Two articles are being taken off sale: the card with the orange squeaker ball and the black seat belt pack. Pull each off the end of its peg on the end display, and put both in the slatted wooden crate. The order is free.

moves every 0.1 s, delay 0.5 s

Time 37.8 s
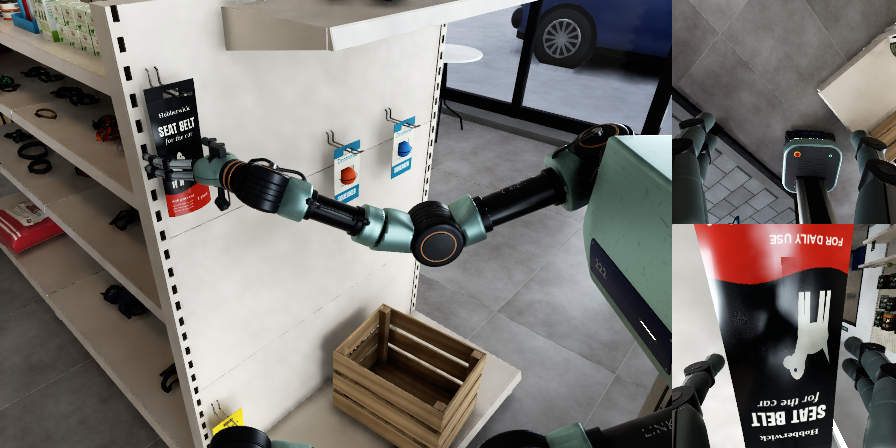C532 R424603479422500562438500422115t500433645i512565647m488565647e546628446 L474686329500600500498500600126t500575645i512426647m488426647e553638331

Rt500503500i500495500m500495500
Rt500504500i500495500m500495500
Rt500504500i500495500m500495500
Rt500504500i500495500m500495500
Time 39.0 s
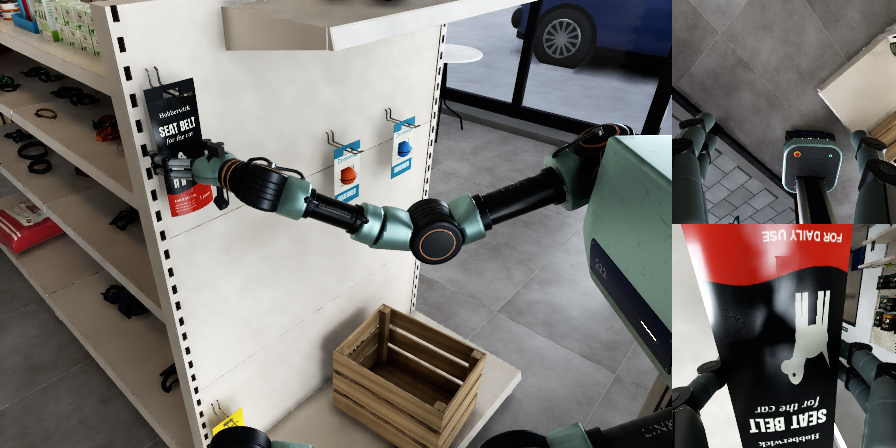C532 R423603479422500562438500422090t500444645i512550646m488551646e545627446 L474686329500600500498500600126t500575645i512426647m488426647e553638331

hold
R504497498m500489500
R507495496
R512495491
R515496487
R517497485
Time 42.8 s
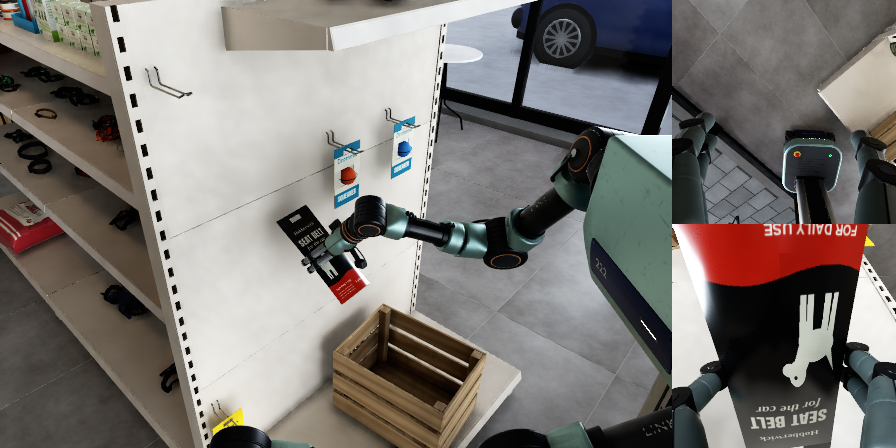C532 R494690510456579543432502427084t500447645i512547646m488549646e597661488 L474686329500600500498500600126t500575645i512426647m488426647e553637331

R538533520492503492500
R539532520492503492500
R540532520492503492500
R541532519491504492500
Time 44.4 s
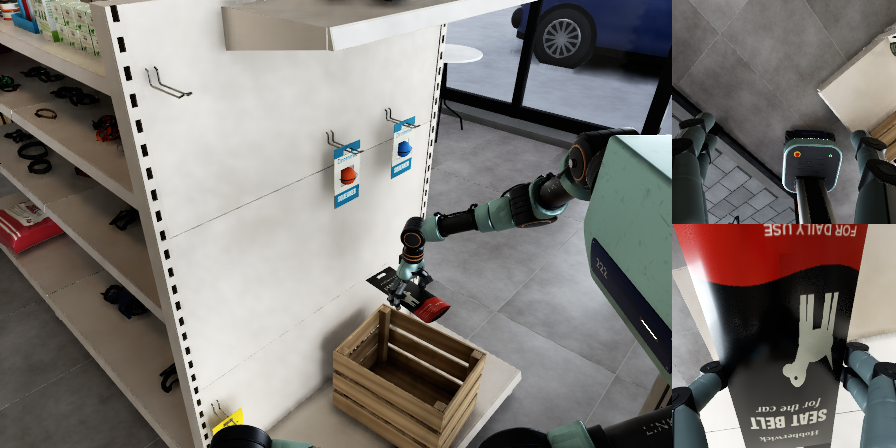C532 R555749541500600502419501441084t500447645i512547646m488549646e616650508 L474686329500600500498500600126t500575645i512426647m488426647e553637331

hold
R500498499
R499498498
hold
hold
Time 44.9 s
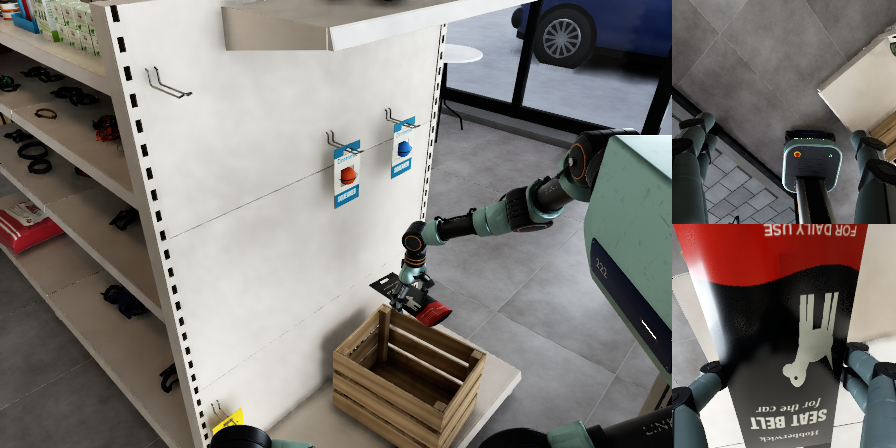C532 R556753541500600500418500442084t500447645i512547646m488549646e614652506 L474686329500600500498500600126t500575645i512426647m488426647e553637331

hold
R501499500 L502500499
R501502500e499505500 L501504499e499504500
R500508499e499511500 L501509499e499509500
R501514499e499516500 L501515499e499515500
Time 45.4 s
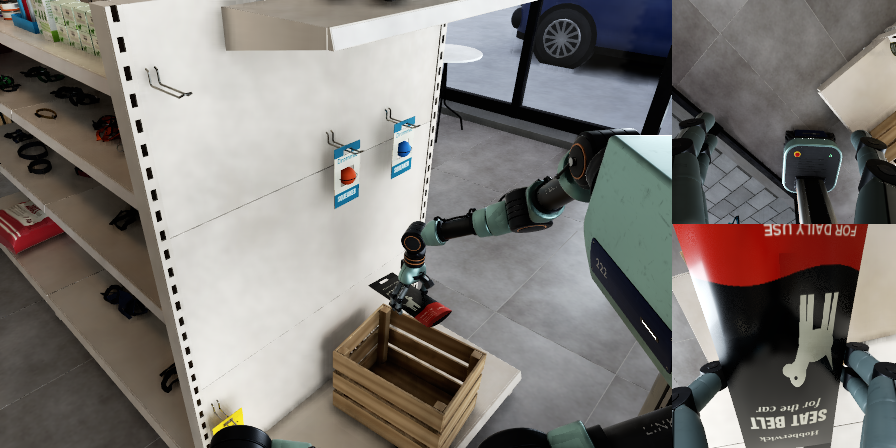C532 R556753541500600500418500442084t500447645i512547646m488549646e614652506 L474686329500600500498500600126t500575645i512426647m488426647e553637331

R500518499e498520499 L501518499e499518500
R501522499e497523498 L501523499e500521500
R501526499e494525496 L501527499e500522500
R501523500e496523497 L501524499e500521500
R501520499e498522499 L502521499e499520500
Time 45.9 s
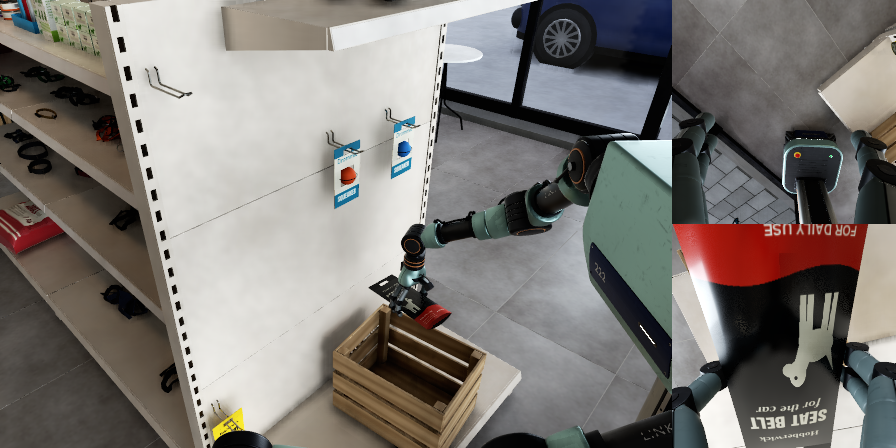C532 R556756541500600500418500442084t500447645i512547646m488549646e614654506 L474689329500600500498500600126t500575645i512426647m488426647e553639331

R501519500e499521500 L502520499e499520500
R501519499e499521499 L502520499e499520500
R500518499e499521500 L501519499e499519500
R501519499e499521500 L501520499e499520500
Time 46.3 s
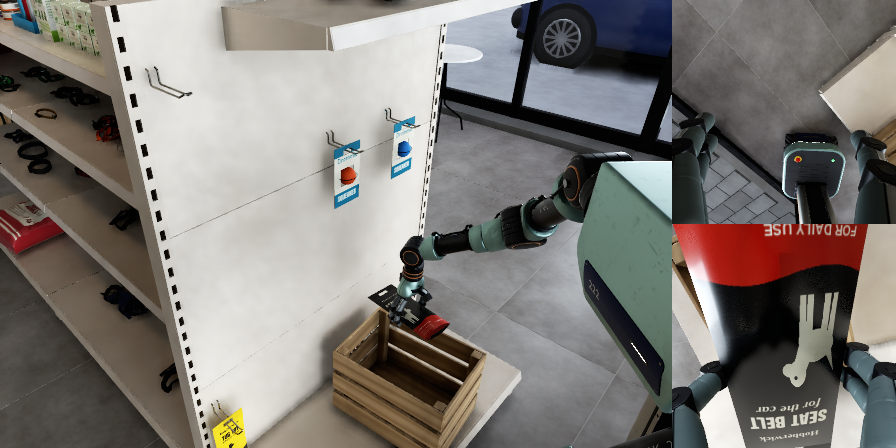C532 R556767541500600500418500443084t500447645i512547646m488549646e613663505 L474700329500600500498500600126t500575645i512426647m488426647e553648331

R501519500e499521500 L501520500e499520500
R501519500e499521500 L501520500e499520500
R501520500e498522500 L501521499e499520500
R501520499e498522499 L501521499e499520500
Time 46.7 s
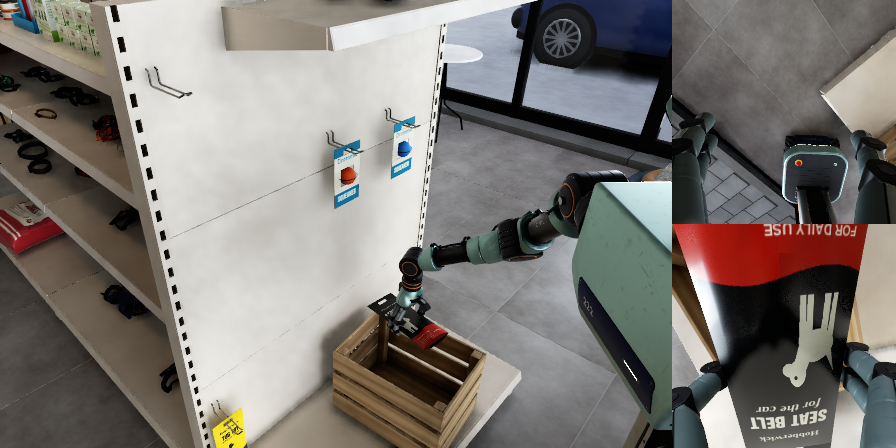C532 R556775541500600500418500442084t500447645i512547646m488549646e612672505 L474709329500600500498500600126t500575645i512426647m488426647e553657330

R500520499e498522499 L501521499e499520500
R500519499e499522500 L501520499e499520500
R501520500e499522500 L501520499e499521500
R501519500e499521500 L501520499e499521500
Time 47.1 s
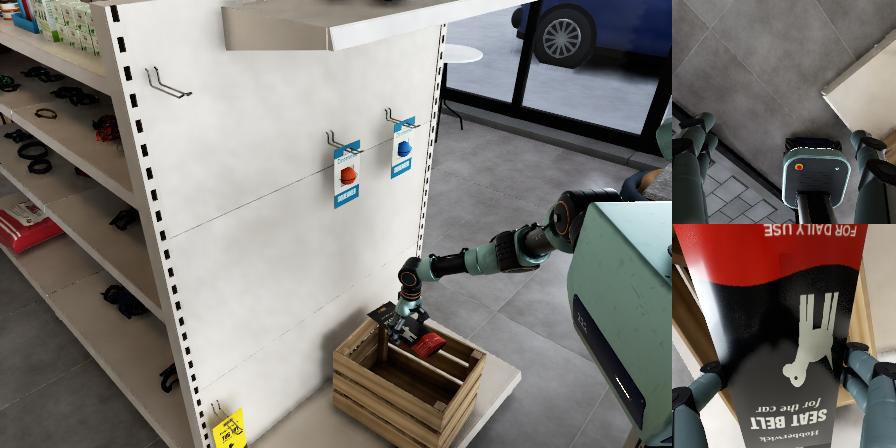C532 R556785541500600500418500442084t500447645i512547646m488549646e613682505 L474718329500600500498500600126t500575645i512426647m488426647e553666331

R500519499e499521500 L501521500e499520500
R500518499e500521500 L501520499e499520500
R501519499e500522500 L501519499e499521500
R501516500e502520502 L501516499e499521500
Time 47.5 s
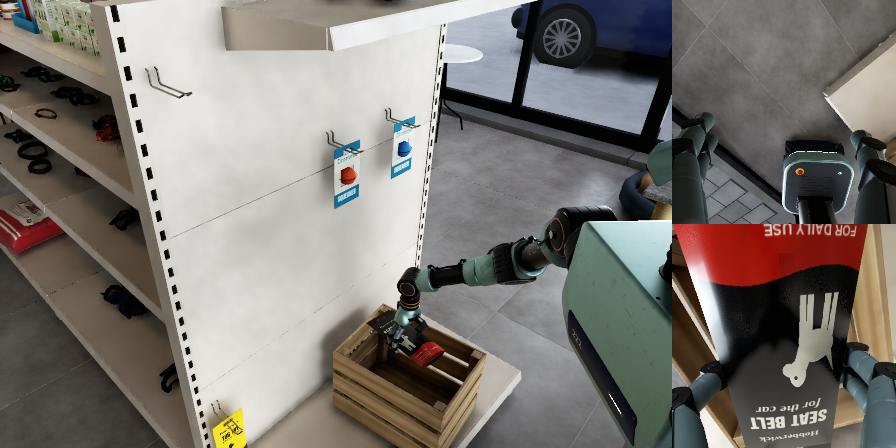C532 R556794541500600500418500442084t500447645i512547646m488549646e612691505 L474727329500600500498500600126t500575645i512426647m488426647e553676331

R501511500e503516503 L501512500e499517500
R501507499e501511501 L501507500e499510500
L501502499
L501500499
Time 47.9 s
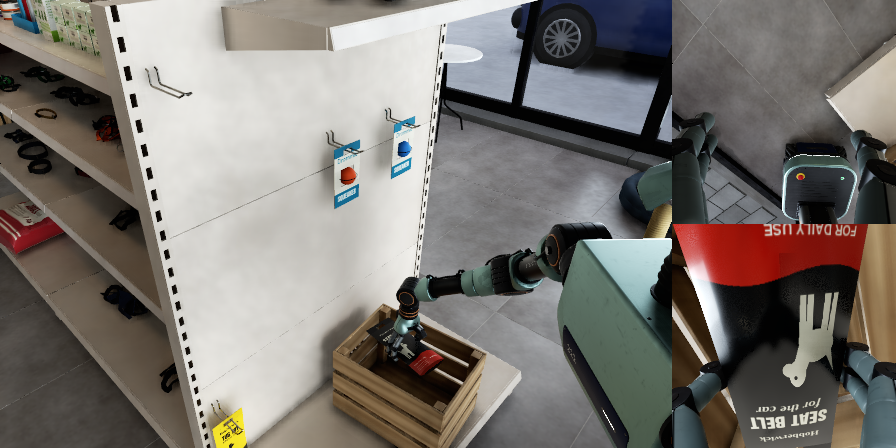C532 R556803541500600500418500442084t500447645i512547646m488549646e613700505 L474736329500600500498500600126t500575645i512426647m488426647e553685331

hold
hold
hold
R500499500 L501500499
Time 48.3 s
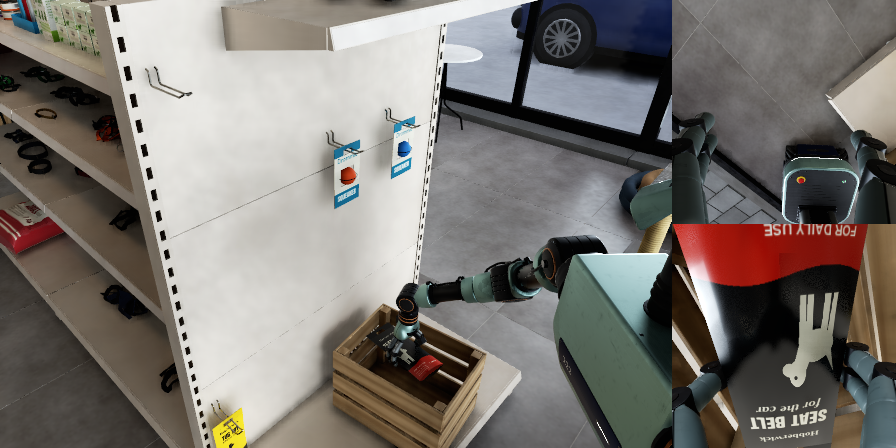C532 R556808541500600500418500442084t500447645i512547646m488549646e614707506 L474741329500600500498500600126t500575645i512426647m488426647e553692331

R500502500e499504500 L501503499e499503500
R500507499t500511501i500493500e499509500 L501508499e499508500
R501512499e500514500 L501513499e499513500
R501516500e499518500 L501517499e499517500
R501521500e497522499 L501522500e500520500
R500526499e494525496 L501527500e500522500
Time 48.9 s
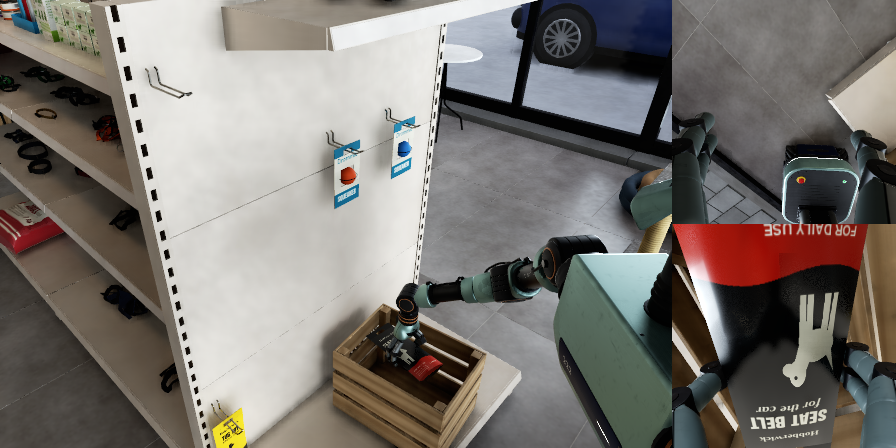C532 R556808541500600500418500442084t500447645i512547646m488549646e614707506 L474741329500600500498500600126t500575645i512426647m488426647e553692331

R500525499e495524497 L501525500e500521500
R501520500e498522499 L501521499e500520500
R501519500e500521500 L501520499e499520500
R501519500e499521500 L501520499e499520500
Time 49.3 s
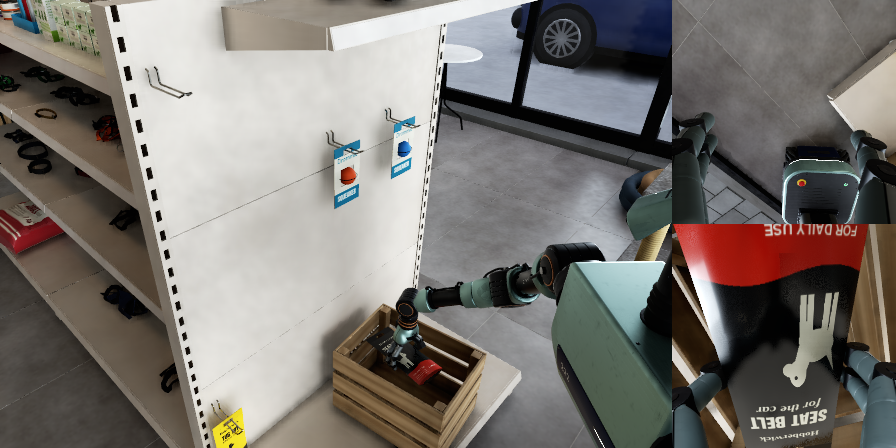C532 R556813541500600500418500442084t500447645i512547646m488549646e614712506 L474746329500600500498500600126t500575645i512426647m488426647e553698330

R500518499e500521500 L501519499e499520500
R500519499e500521500 L501520499e499521500
R501520500e499522500 L501522499e499521500
R501521500e498522499 L501522500e500521500
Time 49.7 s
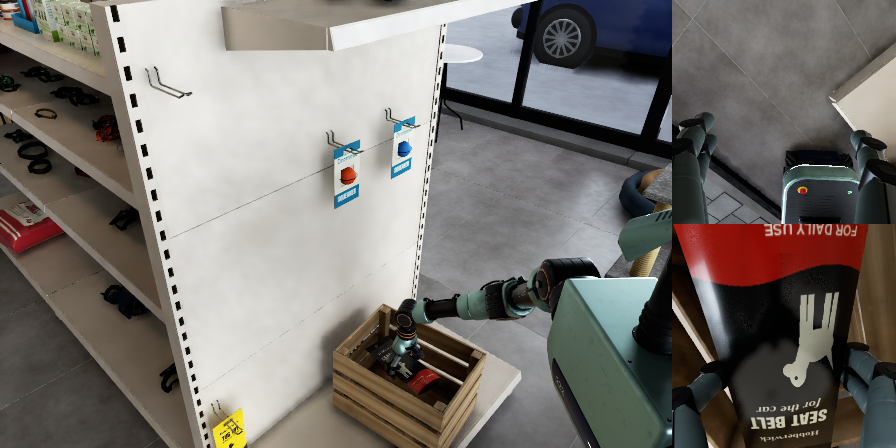C532 R556824541500600500418500442084t500447645i512547646m488549646e612722505 L474757329500600500498500600126t500575645i512426647m488426647e553707331

R500519500e499521500 L501520500e499520500
R500519499e499521500 L501520500e499520500
R501520500e499522500 L501521499e499520500
R501520499e499522499 L501520499e499520500
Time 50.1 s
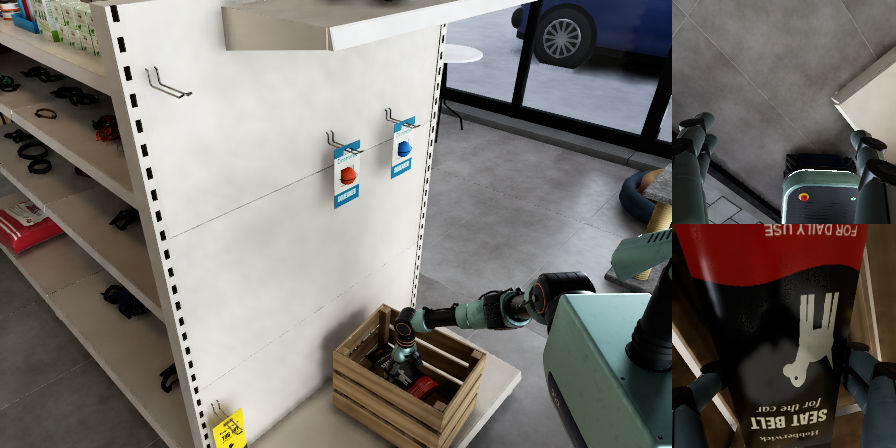C532 R556833541500600500418500442084t500447645i512547646m488549646e613731505 L474766329500600500498500600126t500575645i512426647m488426647e553716331

R500518500e499521500 L501519499e499520500
R500519500e499521500 L501519500e499520500
R500520500e499522500 L501522500e499521500
R500520499e499522500 L500521500e499521500
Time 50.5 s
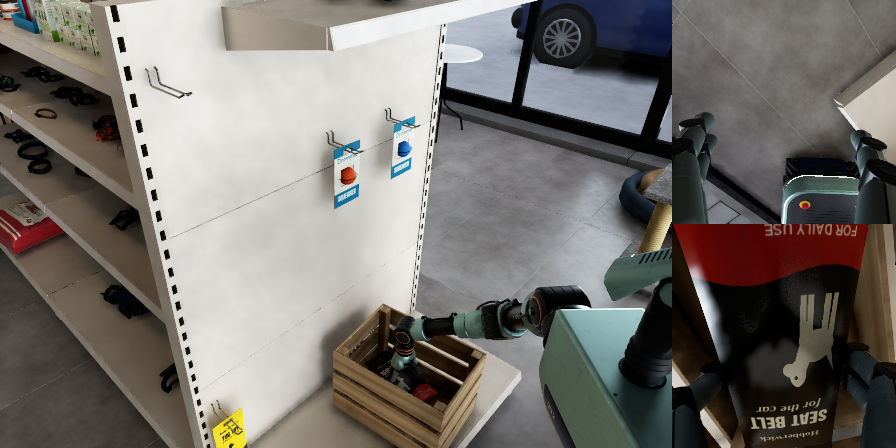C532 R556842541500600500418500442084t500447645i512547646m488549646e612740505 L474775329500600500498500600126t500575645i512426647m488426647e553725331

R500520500e500522500 L500521499e499521500
R501518500e502521501 L501518499e499521500
R501513500e504518503 L501514499e499520500
R500507499e503512502 L501508500e499513500
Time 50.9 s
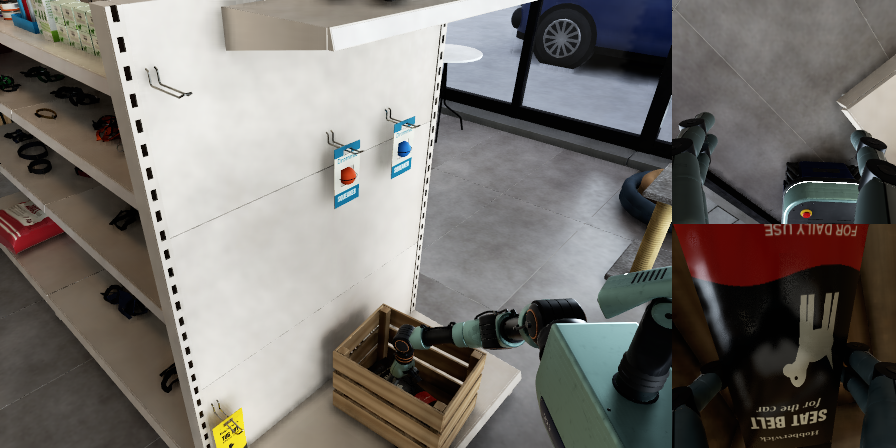C532 R556851541500600500418500442084t500447645i512547646m488549646e612749505 L474784329500600500498500600126t500575645i512426647m488426647e553734331

R500503499 L500503500
R500499500
L501500499
hold
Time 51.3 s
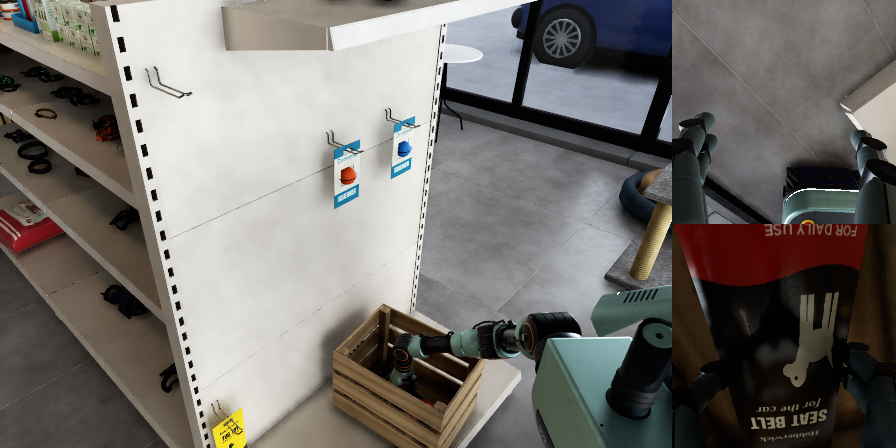C532 R556860541500600500418500442084t500447645i512547646m488549646e613759505 L474793329500600500498500600126t500575645i512426647m488426647e553744331

hold
hold
R500501500
R500503500
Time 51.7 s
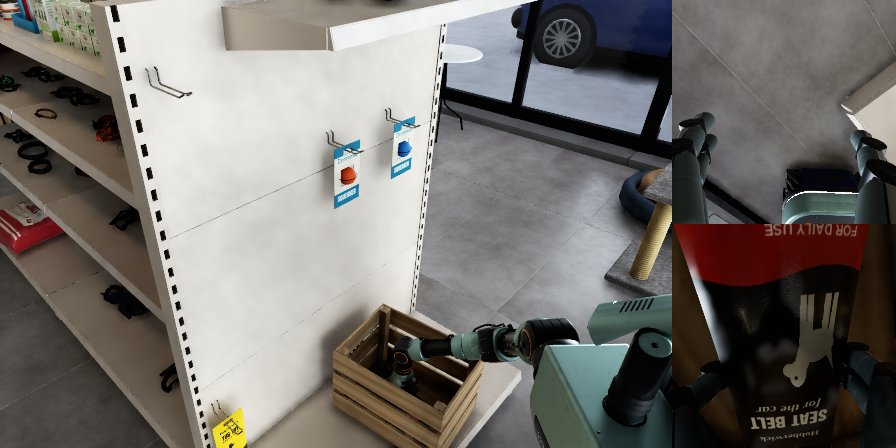C532 R556863541500600500418500442084t500447645i512547646m488549646e614762506 L474796329500600500498500600126t500575645i512426647m488426647e553747331

R500505499
R501505499
R501504499
R500504500
R500504500
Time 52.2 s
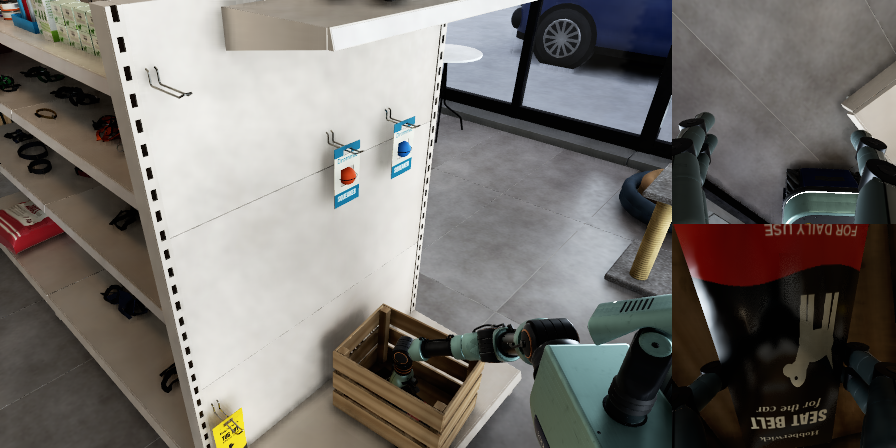C532 R556863541500600500418500442084t500447645i512547646m488549646e613762506 L474796329500600500498500600126t500575645i512426647m488426647e553747331

R500504500
R500504500
R500504499
R501498500
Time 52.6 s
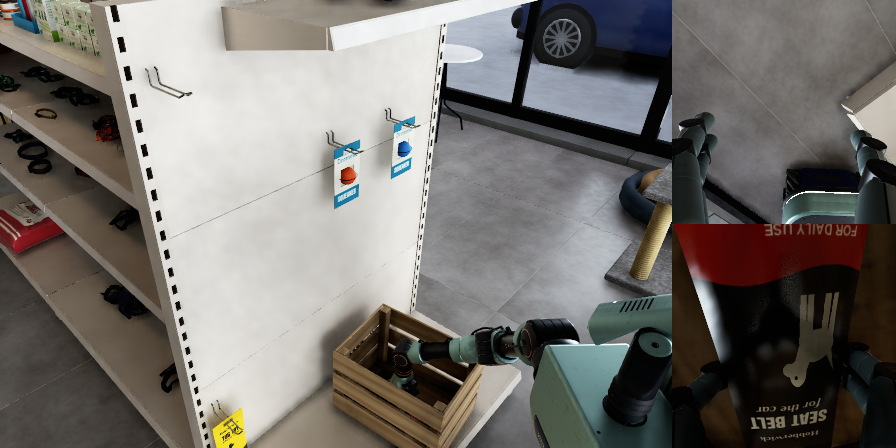C532 R556866541500600500418500442084t500447645i512547646m488549646e612763504 L474796329500600500498500600126t500575645i512426647m488426647e553747331

hold
hold
hold
hold
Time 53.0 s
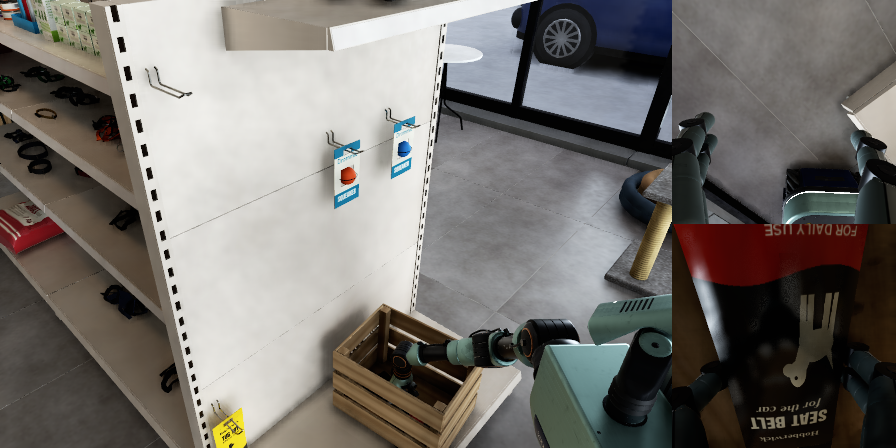C532 R556868541500600500418499442084t500447645i512547646m488549646e609764503 L474796329500600500498500600126t500575645i512426647m488426647e553747331

hold
Rt500510501i500494500m500492500
Rt500504500i500497500m500497500
Rt500499500i500501500m500501500
Rt500498500i500502500m500501500
Rt500497500i500503500m500502500
Rt500496500i500503500m500504500
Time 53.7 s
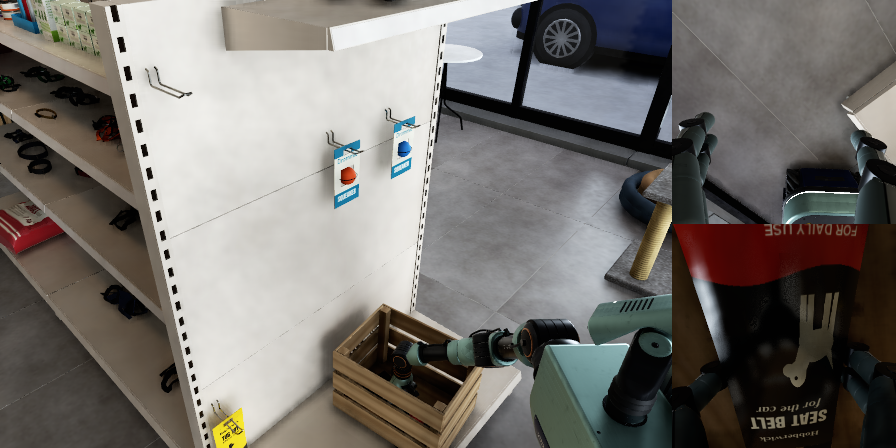C532 R556868541500600500418500442084t500447645i512547646m488549646e609764503 L474796329500600500498500600126t500575645i512426647m488426647e553747331

Rt500491500i500512500m500511500
Rt500488500i500516500m500512500
Rt500493500i500511500
Rt500498500i500504500m500504500
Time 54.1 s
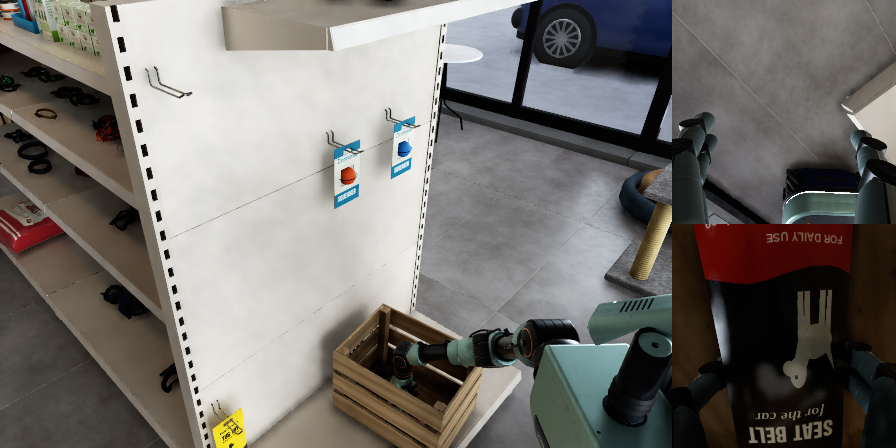C532 R556868541500600500418500442089t500444645i512550646m488550646e609764503 L474796329500600500498500600126t500575645i512426647m488426647e553747331

Rt500502500
hold
hold
hold
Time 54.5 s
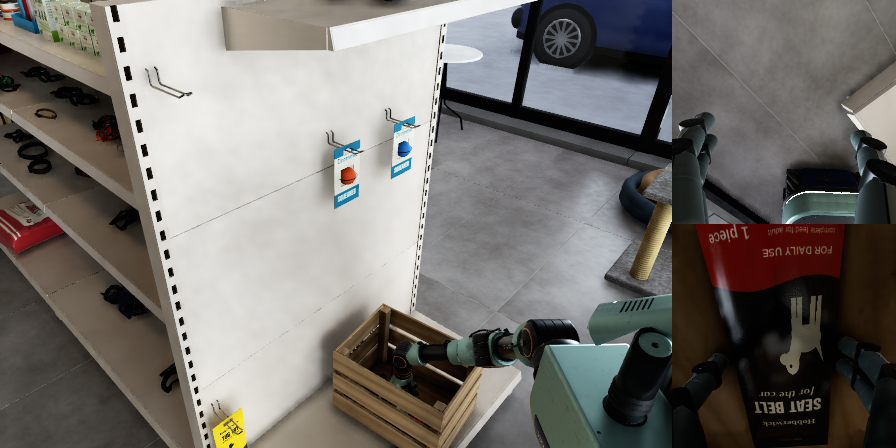C532 R556868541500600500418500442111t500434645i512562646m488561646e609764503 L474796329500600500498500600126t500575645i512426647m488426647e553747331

R499486499500500499500t500499500i500501500m500502500
R497472499500500497500t500490500i500510500m500510500
R495459500500500496500t500491501
R494452500500500495500m500507500
R493447500500500495500t500498500
R493444500500500495500t500499500
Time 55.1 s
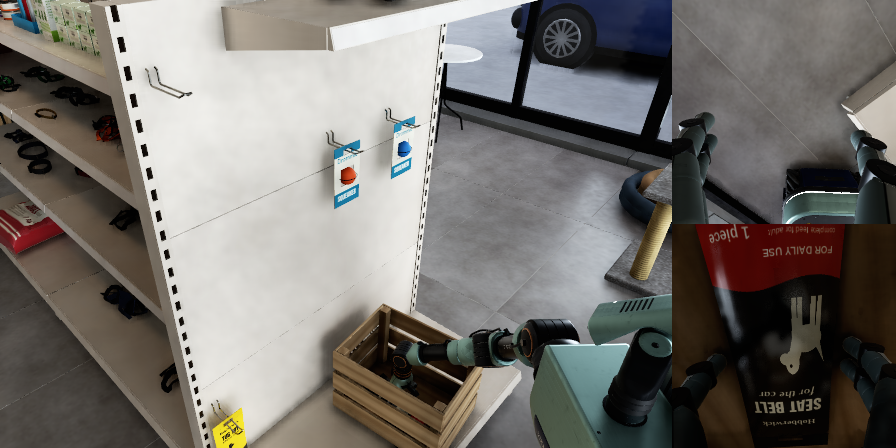C532 R556867541500600500418500443112t500435645i512564646m488564646e609764503 L474796329500600500498500600126t500575645i512426647m488426647e553747331

R493444500499500494500
R492443500499500494500
R492444500500500494500
R493444501500500494500
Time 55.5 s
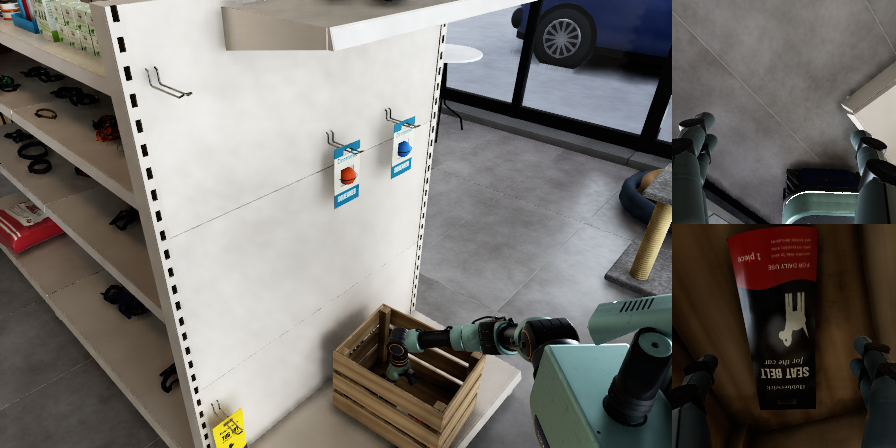C532 R554850541506600500418505442126t500426645i512574646m488574646e615758510 L474796329500600500498500600126t500575645i512426647m488426647e553747331

R494443505503500494500
R494444509507499495500
R489446510510499497500
R484448509511498500500
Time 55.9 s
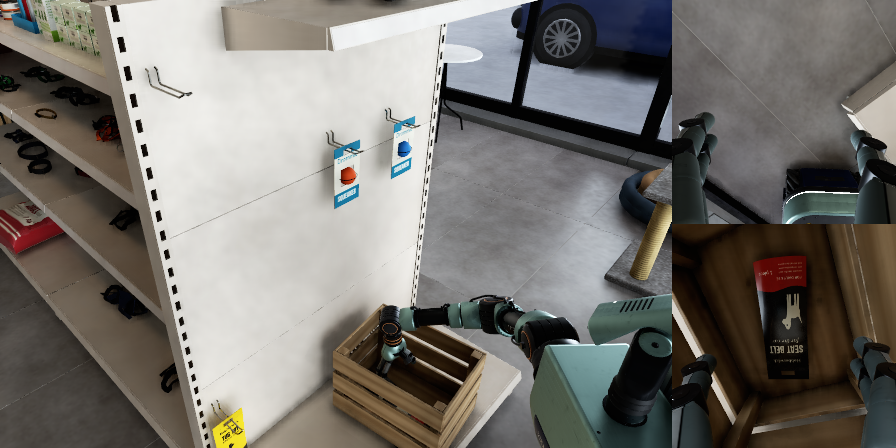C532 R550826541514599500419512442126t500425645i512574646m488574646e615746519 L474796329500600500498500600126t500575645i512426647m488426647e553747331

R479449507511498503500
R476450505512498505500
R474450503512497507500
R474451501511496509500
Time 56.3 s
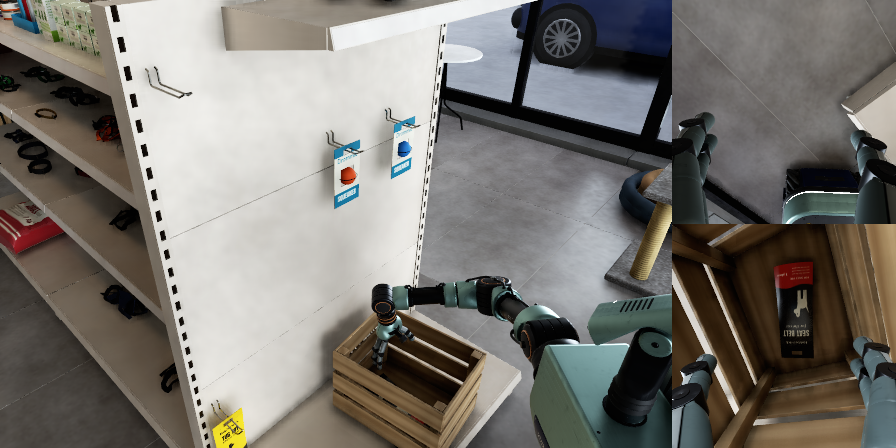C532 R547803543522597508421522443126t500425645i512574646m488574646e612733525 L474796329500600500498500600126t500575645i512426647m488426647e553747331

R475451501511496510500
R476449500511496511500
R478450499511497511500
R479448499512496512500
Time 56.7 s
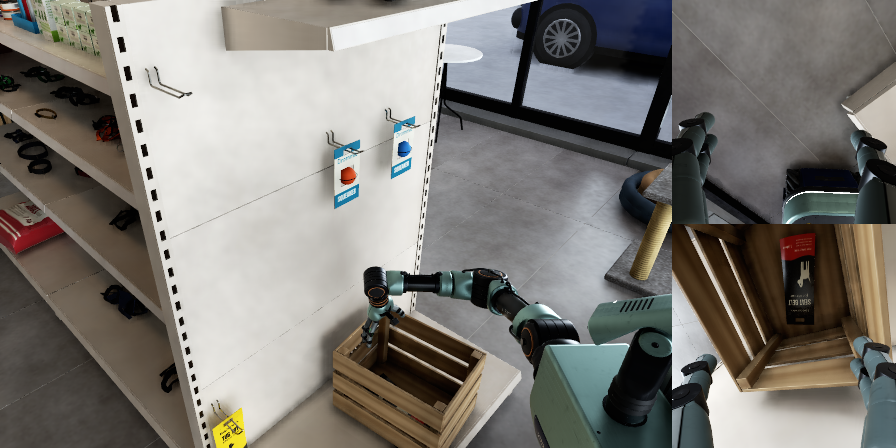C532 R537782546516596525421527445126t500425645i512574646m488574646e608728527 L474796329500600500498500600126t500575645i512426647m488426647e553747331

R481449498511496512500
R483447498511496513500
R485447497511496513500
R487445496512496513500
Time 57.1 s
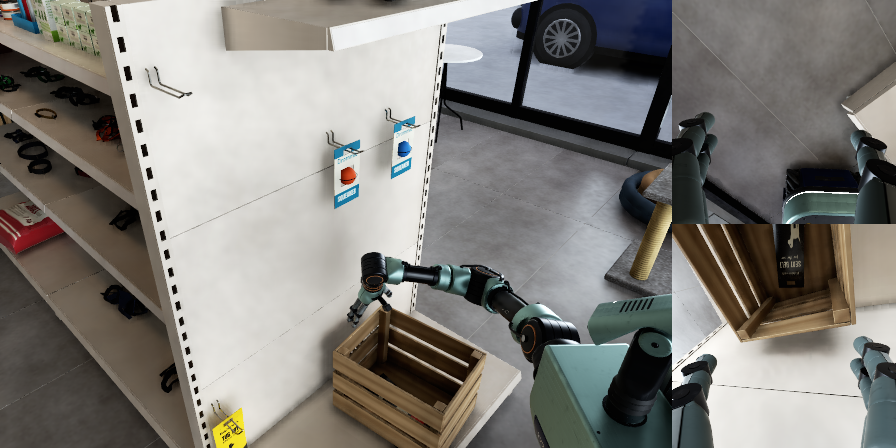C532 R526761547500592540420524444126t500425645i512574646m488574646e604726527 L474796329500600500498500600126t500575645i512426647m488426647e553747331

R490446495511496513500
R493446495511496513500
R497445495511496513500
R499445494510497512500
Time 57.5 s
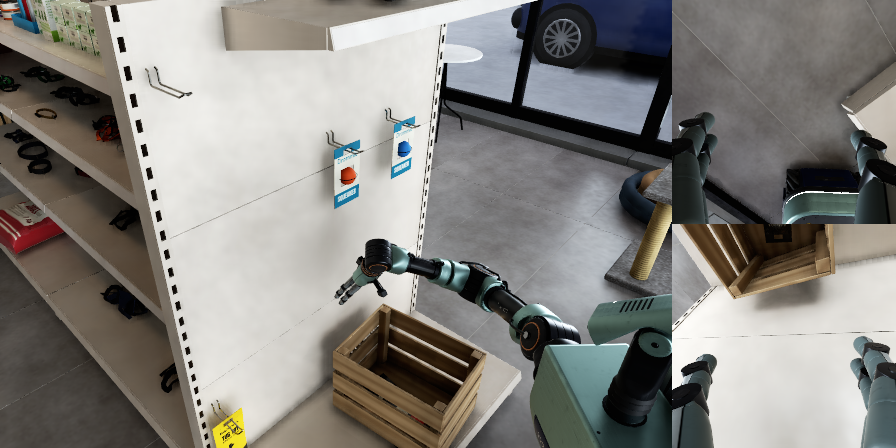C532 R517739547481583553420518443126t500425645i512574646m488574646e600724526 L474796329500600500498500600126t500575645i512426647m488426647e553747331

R502445494510497512500
R505446493510497512500
R509445494511498512500
R511446494510498511500
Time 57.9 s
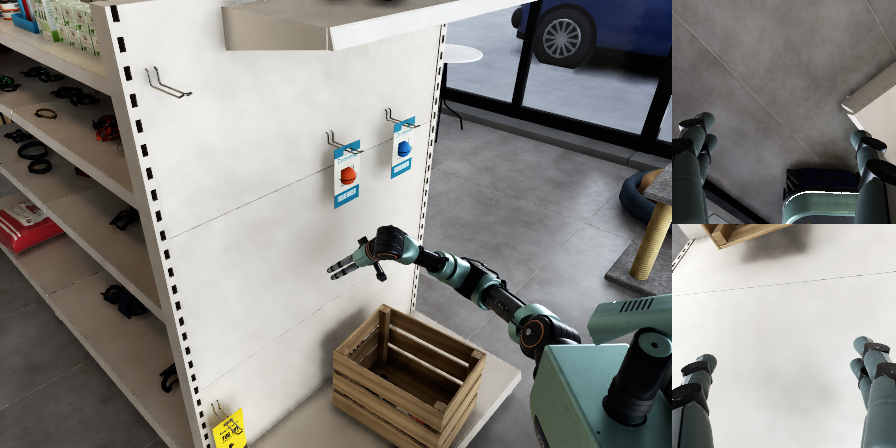C532 R512716545463568563420512441126t500425645i512574646m488574646e597721526 L474796329500600500498500600126t500575645i512426647m488426647e553747331

R514448496509499510500
R518448498509500510500
R519453501508501509500
R518459504507501508500
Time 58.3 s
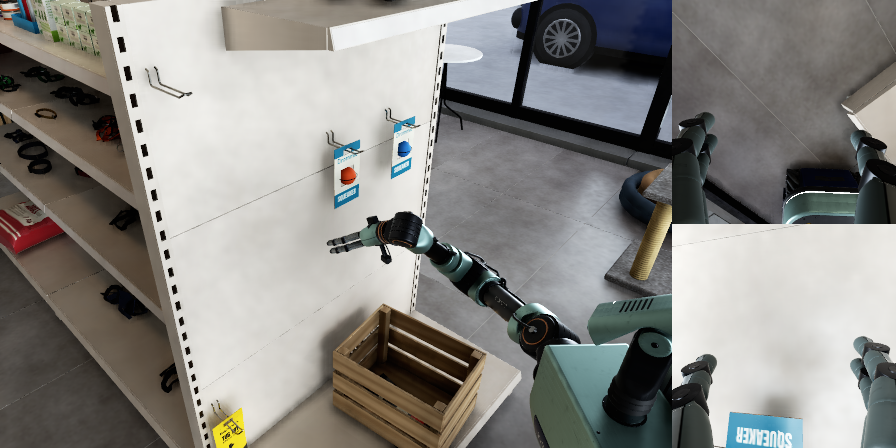C532 R513692543450551570421506439126t500425645i512574646m488574646e595718526 L474796329500600500498500600126t500575645i512426647m488426647e553747331

R511469509506502506500
R505477512505502505500
R500489508
hold
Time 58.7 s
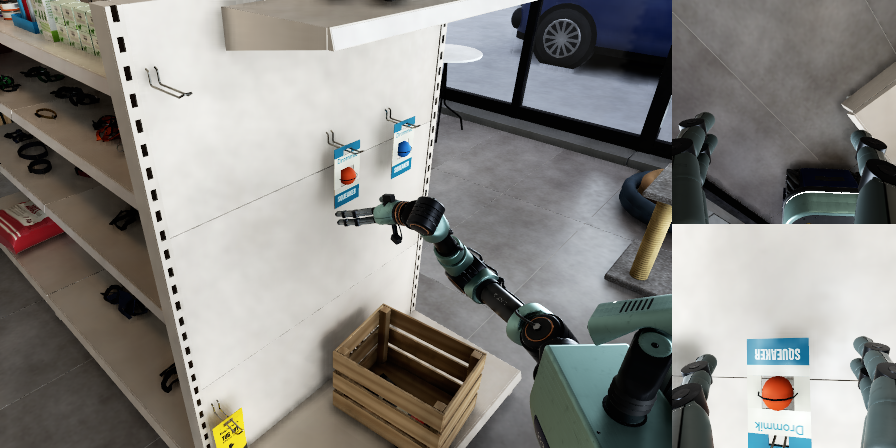C532 R519670542443533575421502438126t500425645i512574646m488574646e591714526 L474796329500600500498500600126t500575645i512426647m488426647e553747331

hold
hold
hold
hold
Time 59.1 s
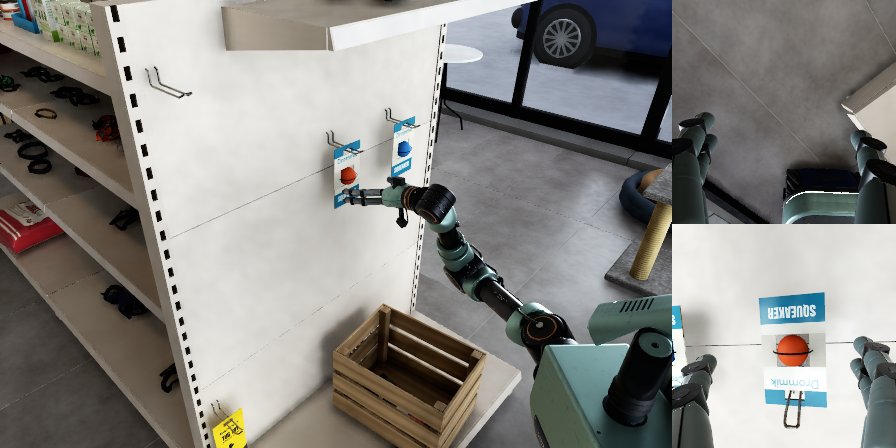C532 R523658546442523578420500440126t500425645i512574646m488574646e590712526 L474796329500600500498500600126t500575645i512426647m488426647e553747331

R502500499
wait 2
R501498499
hold
R500499500t500504500i500496500m500496500
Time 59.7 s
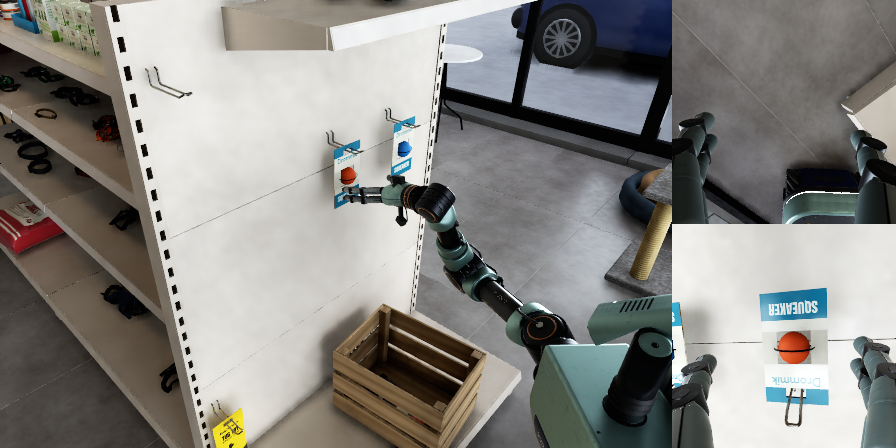C532 R523658546442523578420500440126t500425645i512574646m488574646e590712526 L474796329500600500498500600126t500575645i512426647m488426647e553747331

R492499508t500504501i500496501m500496501
R483499517501501501500t500503500m500496500
R476499522t500504500i500496500m500496500
R474498524i500496500m500495500
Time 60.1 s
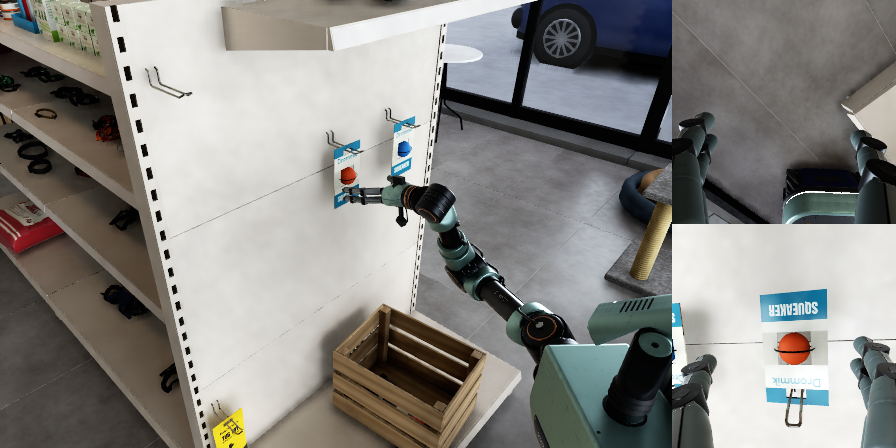C532 R523658546442523578420500440126t500425645i512574646m488574646e590711526 L474796329500600500498500600126t500575645i512426647m488426647e553747331

R478498522t500504500i500496500
R483498517t500503500i500496500m500495500
R489498512t500503500i500496500m500495500
R494498506t500503500i500496500
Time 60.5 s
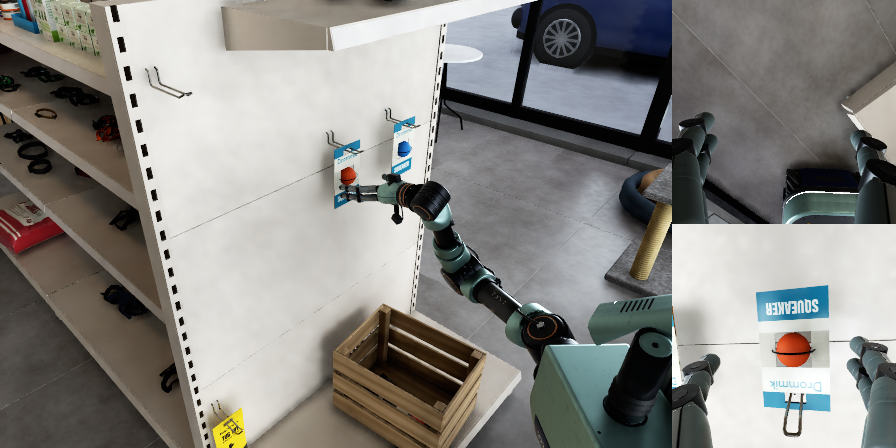C532 R519658550442523578420500441125t500428646i512571647m488570647e587713524 L474796329500600500498500600126t500575645i512426647m488426647e553747331

R498499502t500503500i500496500m500496500
Rt500503500i500497500m500496500
Rt500503500i500496500m500495500
R501498499t500503500m500495500
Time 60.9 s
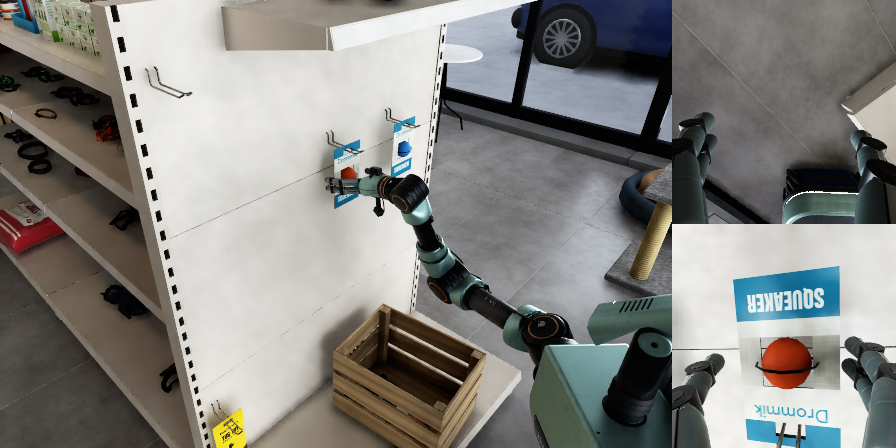C532 R509658560442522579419500441115t500433646i512566647m488564647e577715519 L474796329500600500498500600126t500575645i512426647m488426647e553747331

Rt500503500i500496500m500495500
Rt500503500i500496500m500495500
Rt500503500m500495500
Rt500504500i500496500m500495500
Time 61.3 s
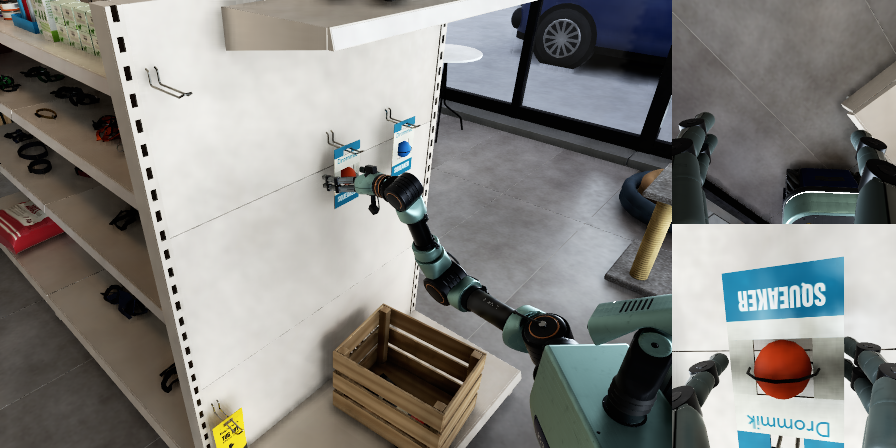C532 R507658561442522579419500441106t500437646i512561647m488559647e576716518 L474796329500600500498500600126t500575645i512426647m488426647e553747331

Ri500496500m500495500
Rt500504500i500496500m500495500
Rt500504500i500496500m500495500
Rt500499500i500496500m500501500
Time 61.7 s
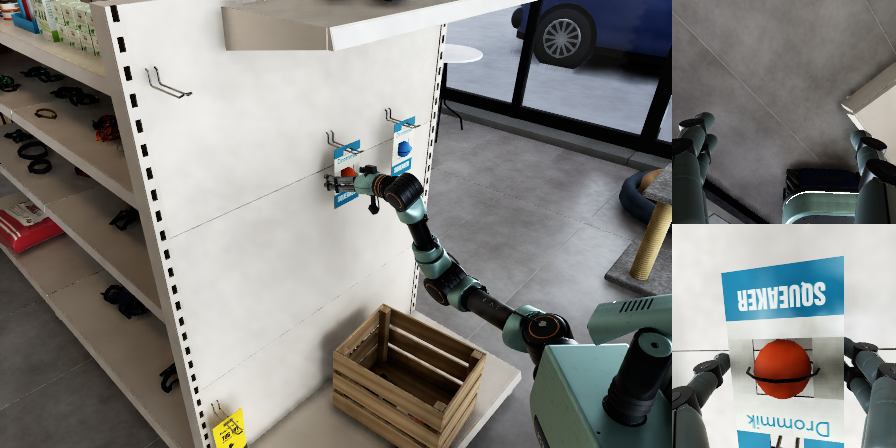C532 R507658561442522579419500441097t500440646i512557647m488553647e575716518 L474796329500600500498500600126t500575645i512426647m488426647e553747331

Ri500496500m500501500
Ri500496500
Ri500496500
Rt500505500i500500499m500499500
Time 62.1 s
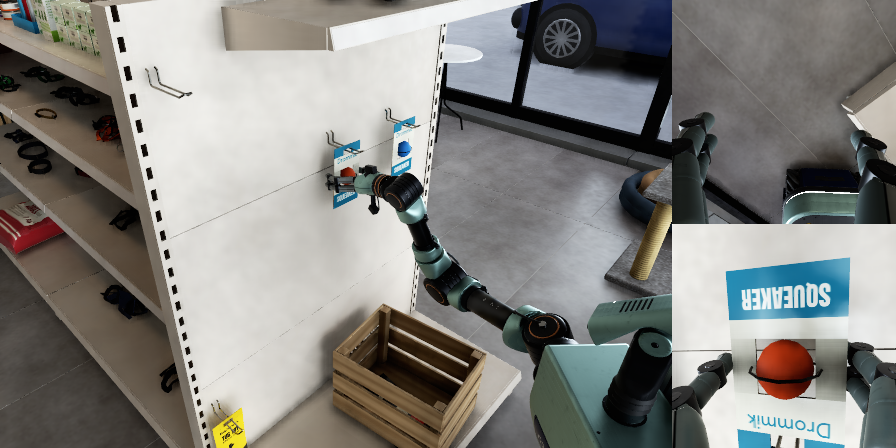C532 R507658561442522579419500441089t500444646i512552647m488548647e575716518 L474796329500600500498500600126t500575645i512426647m488426647e553747331

Rt500510500i500498500m500495500
R503497498t500514500i500494500m500492500
R505496496t500514500i500491500m500491500
R507496493t500514500i500488500m500490500
